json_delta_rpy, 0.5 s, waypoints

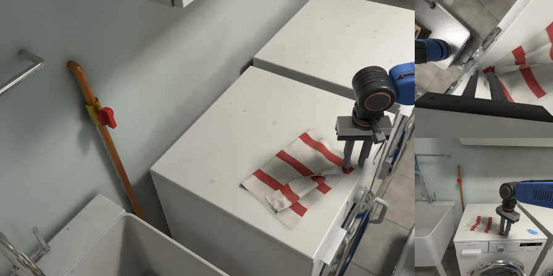R 651 179 23, 0 0 -100, 85 52 0, 30. Camera 494 956 939, 46 -51 -73, -81 -58 -10

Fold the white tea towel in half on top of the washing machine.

{"arm": {"position": {"x": -37.2, "y": -23.4, "z": -2.4}, "rotation": {"roll": 0.0, "pitch": -0.1, "yaw": 0.0}}}
